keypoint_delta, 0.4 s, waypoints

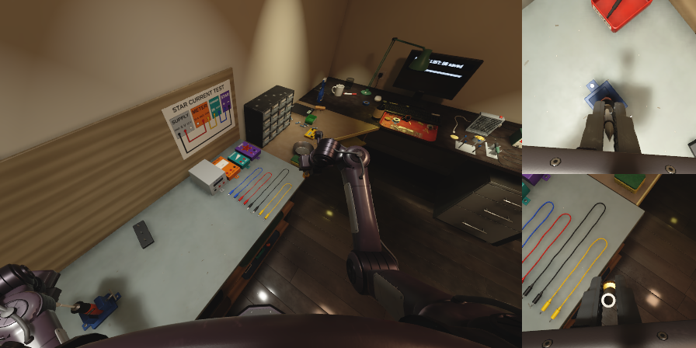R 193 540 503, -3 88 48, 100 0 6, 13. L -587 610 54, -34 94 -5, -15 0 99, 9. Base. Camera 822, 0 75 66, 100 0 0

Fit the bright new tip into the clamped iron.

R500500500513499500488499499 L500507500501500492499500508 B500500500
